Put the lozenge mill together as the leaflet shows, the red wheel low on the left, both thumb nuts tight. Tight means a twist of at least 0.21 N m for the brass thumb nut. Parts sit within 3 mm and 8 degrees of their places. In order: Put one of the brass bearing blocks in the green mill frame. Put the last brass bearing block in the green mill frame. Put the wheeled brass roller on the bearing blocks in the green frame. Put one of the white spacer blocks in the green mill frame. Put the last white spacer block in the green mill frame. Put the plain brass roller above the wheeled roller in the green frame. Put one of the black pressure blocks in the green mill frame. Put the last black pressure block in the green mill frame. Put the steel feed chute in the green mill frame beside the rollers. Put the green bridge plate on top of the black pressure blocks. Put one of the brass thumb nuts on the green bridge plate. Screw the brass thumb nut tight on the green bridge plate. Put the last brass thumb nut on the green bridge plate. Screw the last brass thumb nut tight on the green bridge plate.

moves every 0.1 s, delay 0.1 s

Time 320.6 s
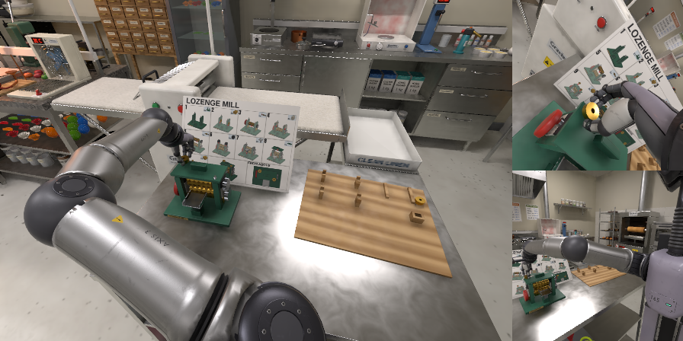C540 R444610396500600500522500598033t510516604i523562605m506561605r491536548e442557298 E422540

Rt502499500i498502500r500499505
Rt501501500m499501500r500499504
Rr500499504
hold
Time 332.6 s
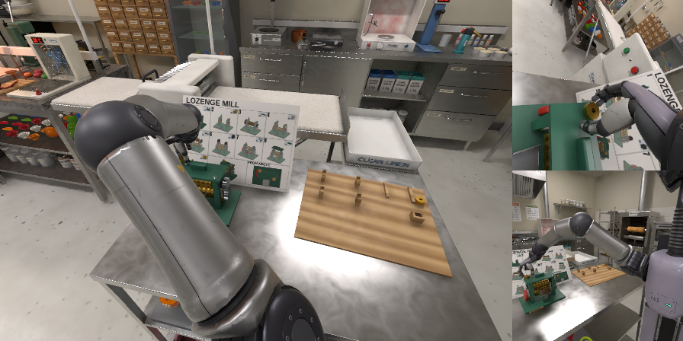C540 R443609395500600500450500587038t513514605i520564605m506565605r491534555e460538307 E422540

Rt500504500i499498500m500497500
Rt501511497i499494498m499496498r500500499
Rt503527489i498487495m499489494r500500497
Rt505538480i497479491m499482490
Rt505536481m499483491
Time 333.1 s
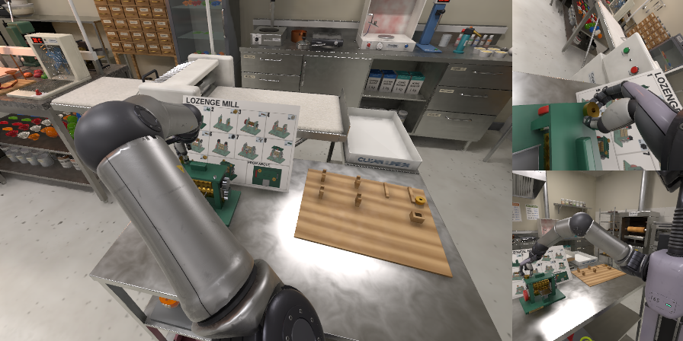C540 R444610395500600500450500587021t512523604i520557605m505556605r491534554e460538307 E422540

R500498499500504500500t505537481i497478492m499482492r500500498
R500498500500521499500r500500498
R501498500500541499500r500500498e453537474
R500499500500555499500
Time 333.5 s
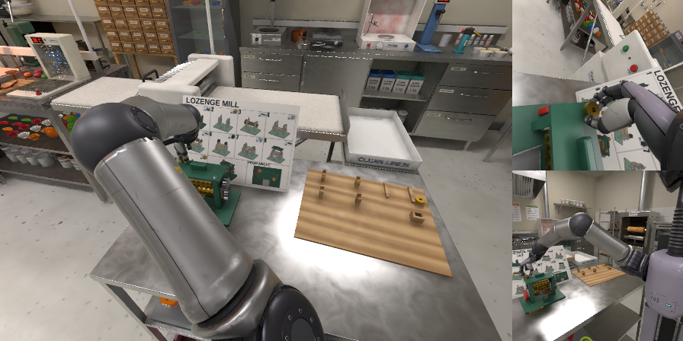C540 R444610395500600500456500590019t511524604i521556605m504554604r491534551e458539306 E422540

R500499500501560500500t509537480r500501498
R502499500501552500500t513536481i495482492
R503498499501534500500t517534484i495485494r500501498
R504498499t512518495i498493498m500491497r500500499
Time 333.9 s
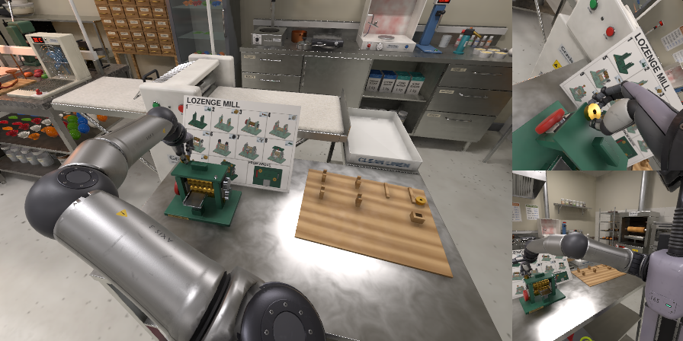C540 R443610396500600500516500599016t500525602i522551604m504556605r491535549e443556298 E422540

R504498498500507500500t502500500i501501500m500499500r500499501e497510501
Rt502499500i501502500m500501500
Rt502498500i500503500m499502500
Rt501497500i500503500m500504500
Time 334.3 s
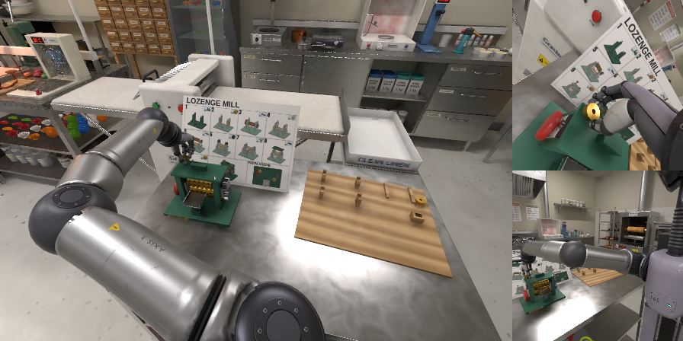C540 R444610396500600500530500595020t501523603i523554605m504556605r491534549e441562298 E422540

Rt504491501i500507500m500508500r500500502
Rt507490501i499511500m501508500r500500504
Rt508493501i498508500m501504500r500500504
Rt506498501r500500503
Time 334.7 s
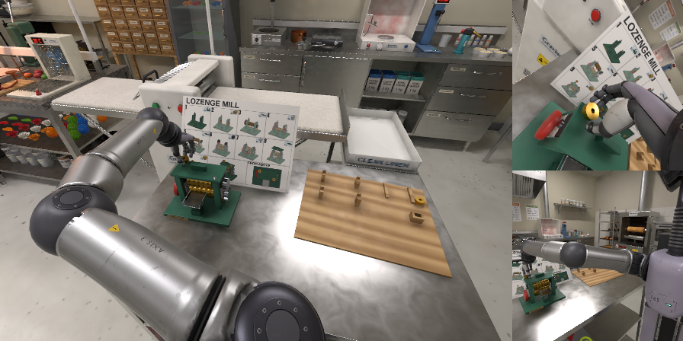C540 R444610396500600500531500595035t505515603i522562605m504564605r491534551e441562298 E422540

Rt504500501i498500500r500500502
Rr500500502
hold
hold
R500499499500480500500
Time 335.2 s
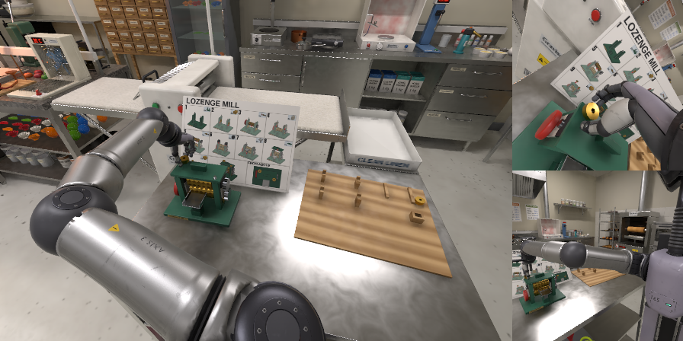C540 R444610396500600500531500595039t512513605i520565605m505565605r491534555e441562298 E422540

R500499499500460500500
R501498499501445500500e535440516
R501498498501442500500
R501498498502452500500
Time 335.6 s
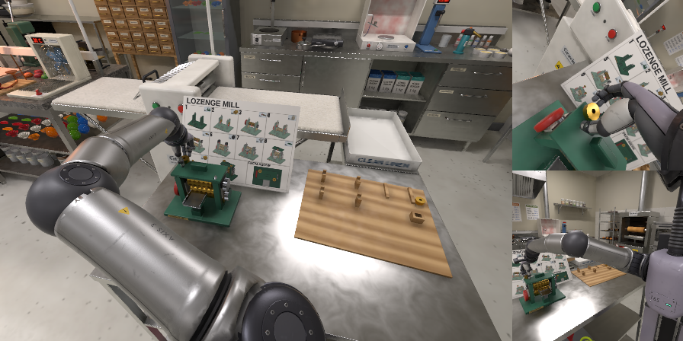C540 R444610396500600499496501600039t512513605i520565605m505565605r491534556e446551300 E422540

R499499498501466500500
R499498499501481500500
hold
hold
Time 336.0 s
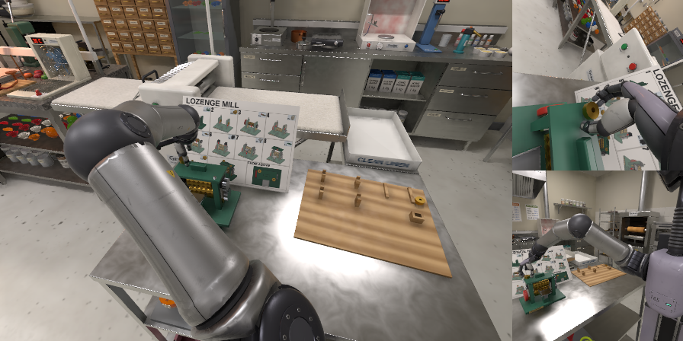C540 R443610395500600500453500588039t512513605i520565605m505565605r491534556e458539306 E422540

R501499499500499500500
hold
Rt501505500i500496500m500496500
Rt501512500i500488500m500489500
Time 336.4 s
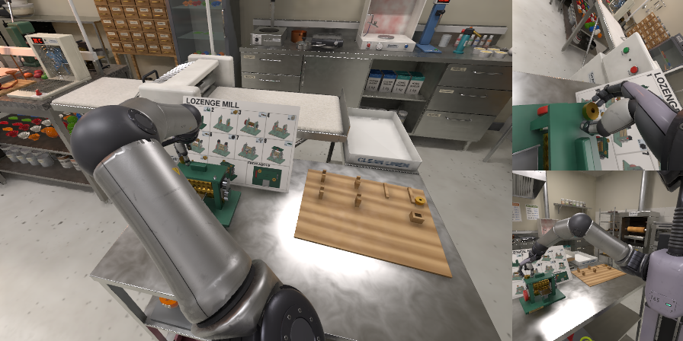C540 R444610396500600500451500587039t512513605i520565605m505565605r491534556e459539307 E422540

Rt501512500m500489500
Rt500504499i500498500m500499500
Rt501516495i499494498m500495497r500500498
Rt503530487i498486495m499488494
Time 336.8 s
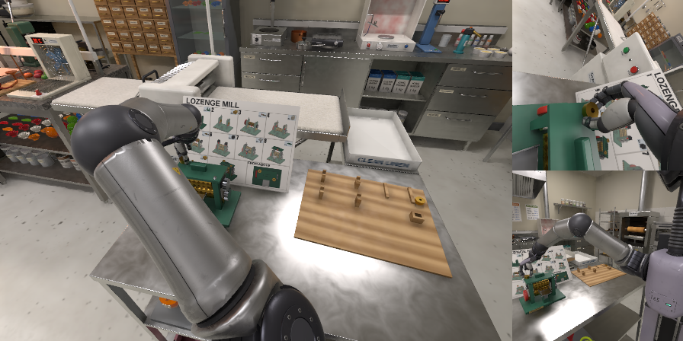C540 R444610396500600500451500587025t513520605i520558606m505557605r491534555e459539307 E422540

R500499499500503500500t505538481i498480493m499483492r500500497e494505497
R500499499500521500500t504536482e477516486
R500499500500541500500t504537481i497478492m500483493r500500498e456537474
R499499500500555500500m500485493r500500498
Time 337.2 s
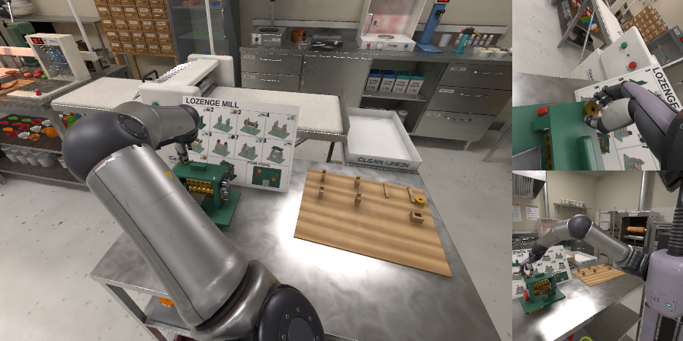C540 R444610395500600500461501592019t512524604i522557605m504554604r491534552e456540306 E422540

R499499500501560500500t507536481r500500498
R500499500501552499500t511536481m501484492r500500498
R502499499501534499500t516536481i496483493m501483492r500501498
hold
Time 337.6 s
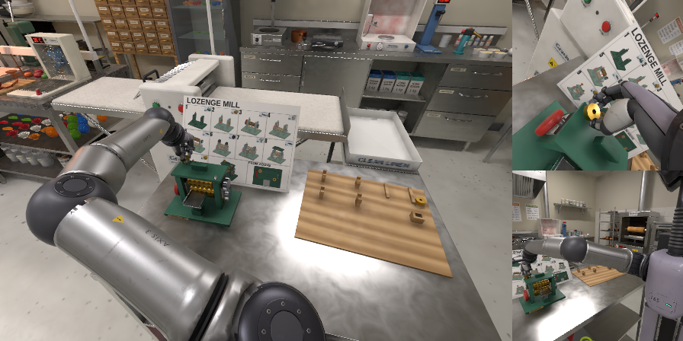C540 R444610396500600500521500598016t501525602i521552604m505555604r491534550e443557298 E422540

Rt521534483i497486494m499484493r500501498
Rt523533484
Rt523532484i497487494r500501498
Rt524531485m497485493
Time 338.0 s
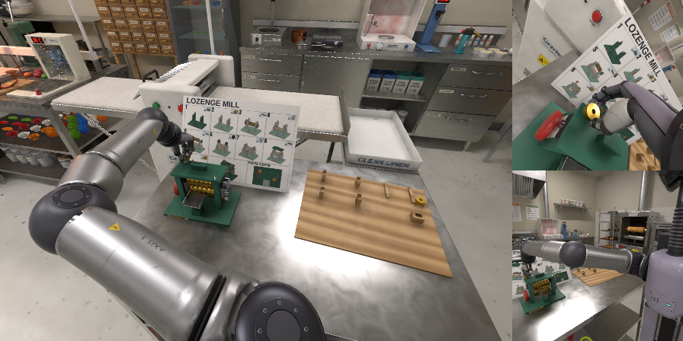C540 R444610396501600500530500596015t501526602i522552604m508555604r491535548e441561298 E422540

Rt524530486i495487495
Rt516524491i497489496m498488495
Rt505508499i498494499m501498500
Rt493499499i502498499m502508503
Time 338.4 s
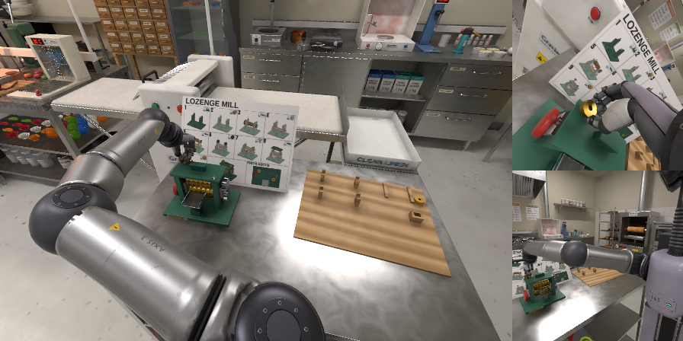C540 R444610395501600500530500595013t508526603i521555605m505548602r491536547e440561298 E422540

Rt494497499i501500499m502509502
R496499500t496497499i501501499m502508501
Rt499496500i500503500m502506500e499505499
Rt506488501i499511501m500510501r500499504
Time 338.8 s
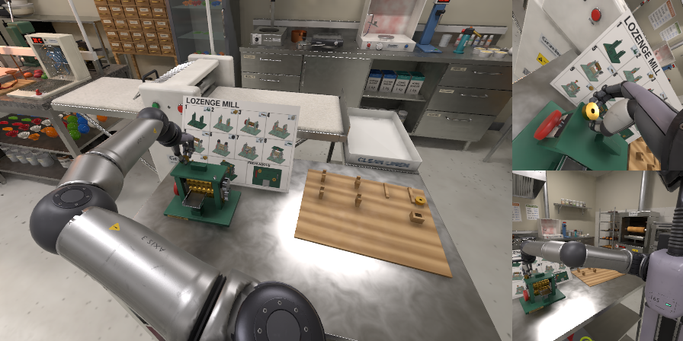C540 R444610396501600500530500595022t501522602i523556604m508558604r491536547e441561298 E422540

Rt509490502i498509501m498507501r500498505
Rt509494502i498505501m498504501r500498506
Rm498500500r500499504
Rt503501500r500500503
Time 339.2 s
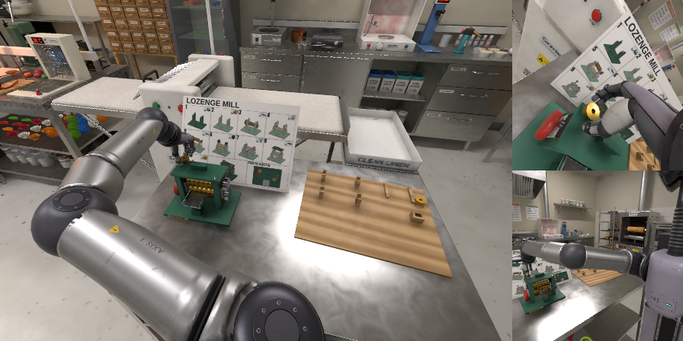C540 R444610396501600500530500595040t510513604i521565605m506565605r491534552e440563298 E422540

Rr500500502
hold
Rt501500500r500500501
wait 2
E496508
Ri499500500 E487531
E476558
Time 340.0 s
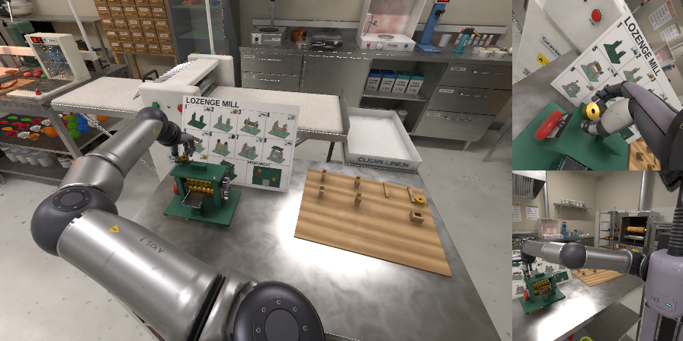C540 R443610396501600500530500595039t512514604i521565606m505565605r491534555e440563298 E422540

E470575
E473569
E483545
hold
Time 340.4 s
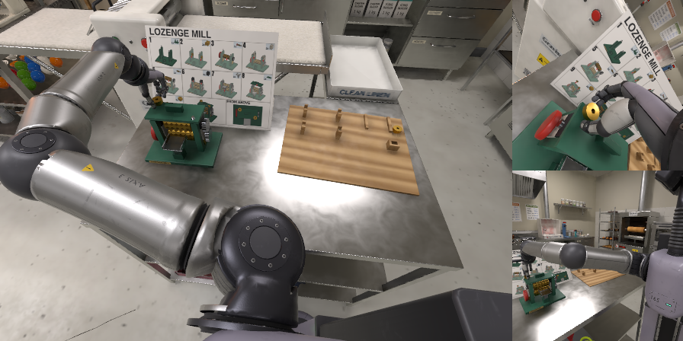C556 R426605392501600500520500598039t512514604i520565606m505565605r491534555e433557294 E416556

hold
hold
hold
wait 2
R501492499t500498500i500502500m500502500
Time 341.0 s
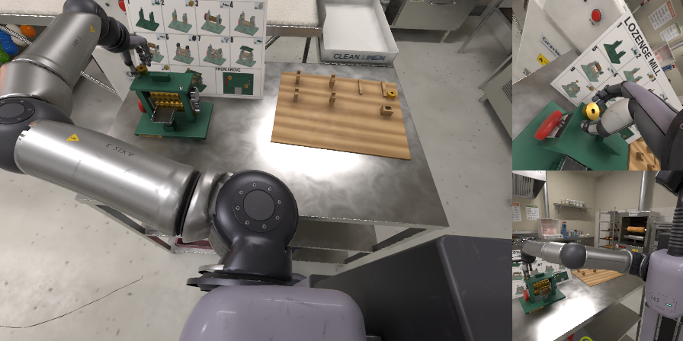C560 R421603391501600500517500599039t512514604i520565606m505565605r491534555e432556294 E414560

R501484499
R501475499t500499500
R501470499
R501470499
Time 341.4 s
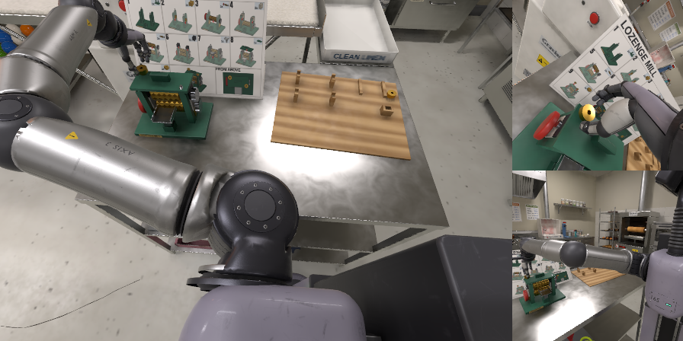C560 R421599391501600500517500599042t512512604i520567606m505567605r491534555e432554294 E414560

R500474499
R501483499
hold
R501496499
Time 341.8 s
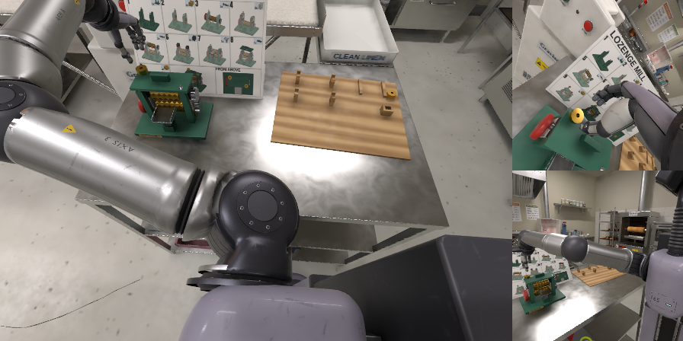C560 R421591391500600500517500599042t512512604i520567606m505567605r491534555e433550294 E414560

hold
hold
hold
B497500500
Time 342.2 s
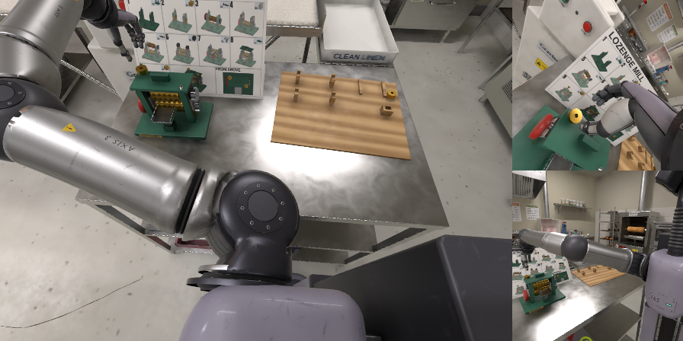C560 R421590391501600500517500599042t512512604i520567606m505567605r491534555e434550294 E414560

B487500500
B474500500
R505497498 B461500500
B450500500
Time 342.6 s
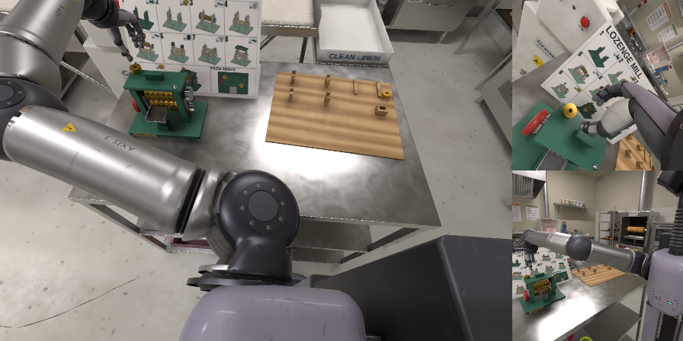C560 R422590391501600500517500599042t512512604i520567606m505567605r491534555e433550294 E414560

B443500500
B439500500
B439500500
B441500500
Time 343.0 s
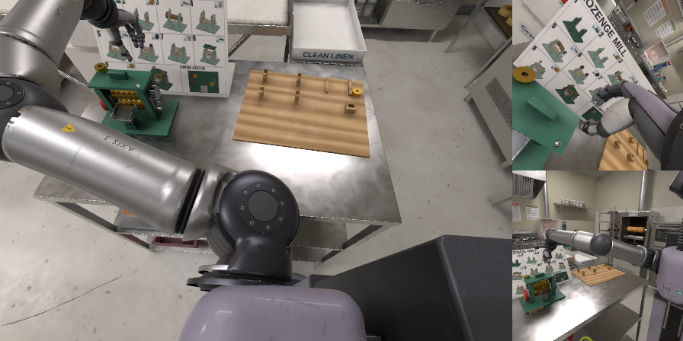C560 R422590391501600500517500599042t512512604i520567606m505567605r491534555e430550294 E414560

B447500500
B457500500
B469500500
B481500500
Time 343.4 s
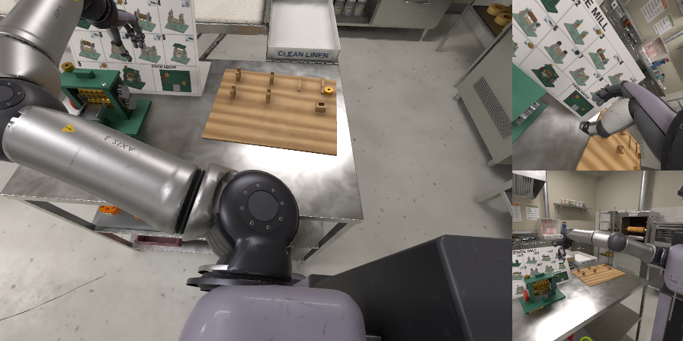C560 R421590391500600500517500599042t512512604i520567606m505567605r491534555e430550294 E414560

hold
hold
hold
hold
